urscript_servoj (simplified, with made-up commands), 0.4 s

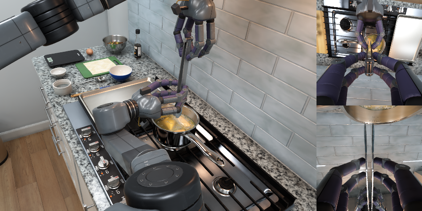R joints 81 -15 -119 69 -3 -81 28, 722 307 272, 100 9 -2, -9 100 -1, 20, tips 22 -18 176, 22 21 176, -22 20 176, -22 -18 176. L joints 97 34 -70 44 -103 112 103, 756 311 408, -3 0 -100, -9 100 0, 13, tips 22 16 177, 22 -17 176, -22 -17 175, -22 18 174. Torso joints 788. Camera 266 -292 744, 43 69 -58, 86 -51 4
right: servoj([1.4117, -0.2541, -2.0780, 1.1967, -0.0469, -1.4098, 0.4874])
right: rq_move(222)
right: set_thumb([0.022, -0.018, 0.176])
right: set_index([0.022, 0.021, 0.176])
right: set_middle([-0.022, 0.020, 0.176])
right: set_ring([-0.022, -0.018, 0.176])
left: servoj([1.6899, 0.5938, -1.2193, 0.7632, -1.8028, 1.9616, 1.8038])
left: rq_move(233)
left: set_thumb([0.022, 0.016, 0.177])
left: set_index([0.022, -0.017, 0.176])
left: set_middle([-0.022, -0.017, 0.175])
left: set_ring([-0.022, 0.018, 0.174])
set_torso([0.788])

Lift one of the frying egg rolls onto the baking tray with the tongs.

right: servoj([1.4128, -0.2542, -2.0776, 1.1965, -0.0468, -1.4087, 0.4864])
right: rq_move(95)
right: set_thumb([0.022, -0.054, 0.175])
right: set_index([0.022, 0.055, 0.175])
right: set_middle([-0.022, 0.051, 0.176])
right: set_ring([-0.022, -0.052, 0.175])
left: servoj([1.6908, 0.5932, -1.2192, 0.7621, -1.8026, 1.9631, 1.8034])
left: rq_move(248)
left: set_thumb([0.022, 0.012, 0.175])
left: set_index([0.022, -0.011, 0.174])
left: set_middle([-0.022, -0.017, 0.174])
